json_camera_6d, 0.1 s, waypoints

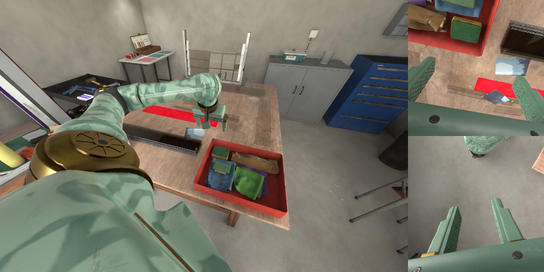R 444 197 214, -24 84 48, -33 -54 78, 41. L 31 -45 591, 13 48 87, -94 -22 25, 102. Base. Head 50 42. Camera 655, 0 -74 -67
{"right": {"position": [0.444, 0.197, 0.214], "rotation": [-0.915, -0.027, -0.402, -0.326, -0.538, 0.778], "gripper": 0.041}, "left": {"position": [0.031, -0.045, 0.591], "rotation": [-0.311, 0.852, -0.421, -0.942, -0.218, 0.255], "gripper": 0.102}, "base": [0.000, 0.000, 0.000], "head": [0.872, 0.734]}

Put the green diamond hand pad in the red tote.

{"right": {"position": [0.444, 0.197, 0.213], "rotation": [-0.912, -0.035, -0.409, -0.327, -0.538, 0.777], "gripper": 0.041}, "left": {"position": [0.031, -0.047, 0.591], "rotation": [-0.311, 0.852, -0.421, -0.943, -0.220, 0.252], "gripper": 0.102}, "base": [0.000, 0.000, 0.000], "head": [0.864, 0.735]}
